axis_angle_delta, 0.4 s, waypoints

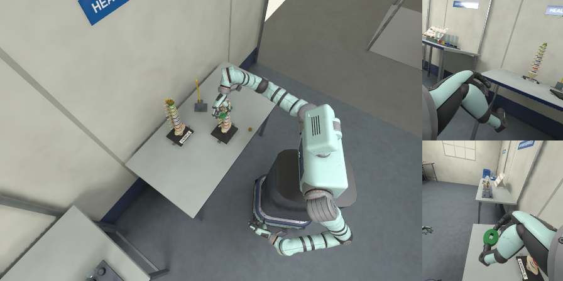R 531 -138 1150, -36 44 -82, 80 60 -2, 21, tips 14 16 91, 14 62 92, 5 38 53. L 295 269 764, 37 -85 -39, -93 -31 -20, 34, tips 13 -7 93, 13 -72 93, 5 -37 62. Base. Camera 470 466 2056, 10 -45 -89, -99 -14 -4

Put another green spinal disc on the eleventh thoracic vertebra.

right position: 0.1 0.0 -0.1; gripper: 0.6; thumb: 0.1 0.4 -0.1; index: 0.1 -0.5 -0.2; middle: 0.0 0.0 -0.1
left position: 0.1 0.0 0.0; gripper: 3.4; thumb: 0.1 0.0 0.0; index: 0.0 0.0 0.0; middle: 0.0 0.0 0.0
base: -2.2 -12.3 7.5
